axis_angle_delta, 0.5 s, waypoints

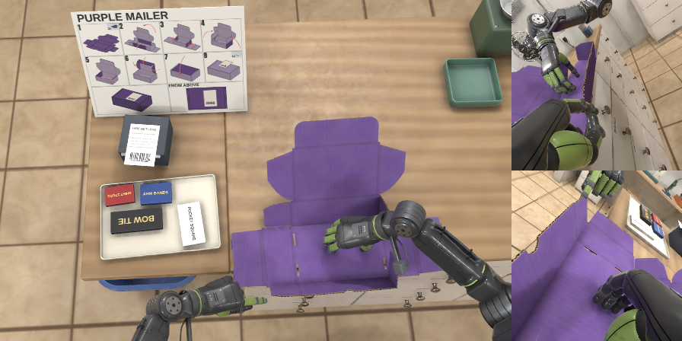R 475 9 917, -1 -1 -100, 7 100 -2, 60, tips 15 9 125, 21 83 125, 4 84 124, -13 85 122, -27 87 109. L 358 290 913, 6 -26 -96, -24 94 -26, 0, tips 33 -78 95, 29 -110 121, 6 -40 64, -10 -37 58, -22 -37 54. Base. Camera 157 265 2286, 37 -3 -93, -7 -100 0

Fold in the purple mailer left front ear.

right position: -0.1 -0.1 -0.8; rotation: -0.82 0.56 -0.14 0.5; gripper: 6.1; thumb: 0.0 0.0 -0.1; index: 0.0 0.1 0.1; middle: 0.0 0.1 0.2; ring: 0.0 0.0 0.0; little: 0.0 0.0 0.0
left position: 3.8 -3.1 0.0; rotation: -0.02 0.03 -1.00 1.5; thumb: 0.0 0.0 0.0; index: -0.1 0.0 0.0; middle: 0.0 0.0 0.0; ring: 0.0 0.0 0.0; little: 0.0 0.0 0.0
base: 0.0 0.0 0.0
